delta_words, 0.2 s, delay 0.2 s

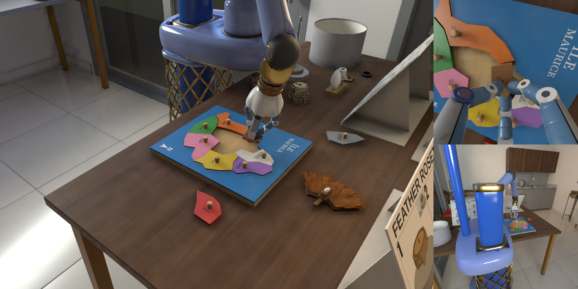R 100 521 787, -15 96 24, 58 29 -77, 7, tips 0 -12 146, 10 6 146, -10 5 146. Base. Camera 602, 0 58 81, 100 0 0

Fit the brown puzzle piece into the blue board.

R left 2 down 22 near 2 tipaway 0 close 7t500511495i486492491m515492491 B500500500
